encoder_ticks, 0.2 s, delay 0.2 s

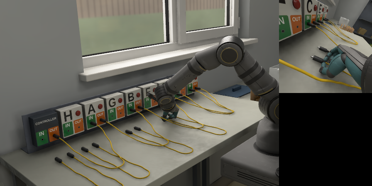R joints -47 32 -24 101 -40 57 155, 516 75 -1, 45 -4 -89, -10 -100 0, 0, tips 14 28 91, 16 45 92, 5 36 62. Torso joints 449. Base. Camera -387 1073 487, 71 -66 -25, -69 -72 -6
1518,2413,1778,3200,1595,2692,3817,0,14,28,91,16,45,92,5,36,62,449,0,0,2048

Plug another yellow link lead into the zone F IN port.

1527,2397,1779,3170,1607,2726,3779,0,16,40,85,18,35,85,5,36,58,449,0,0,2048
